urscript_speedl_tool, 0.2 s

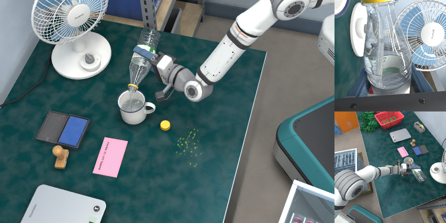R -153 1229 1011, -80 3 60, -13 -98 -13, 61. Camera 1364, -5 84 54, 100 6 0

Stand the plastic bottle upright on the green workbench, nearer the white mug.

speedl(in_tool([-0.002, -0.006, -0.002, 0.00, 0.00, -0.01]), a=5)
rq_move(127)
